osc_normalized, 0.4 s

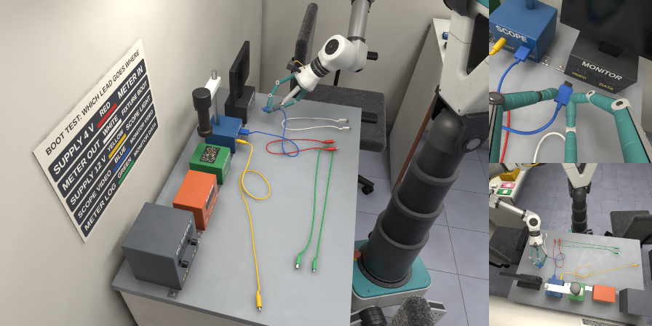R 366 -393 871, 61 -20 -76, -46 -88 -14, 10, tips 0 -27 198, 6 1 200, -1 1 198. Base. Camera 624 592 1635, -12 -69 -71, -99 16 0

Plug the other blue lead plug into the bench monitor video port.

[0.101, -0.061, -0.080, -0.059, 0.027, -0.043, 0.63, 0.000, -0.003, 0.006, 0.012, 0.006, 0.013, -0.012, 0.006, 0.012, 0.000, 0.000, 0.000]
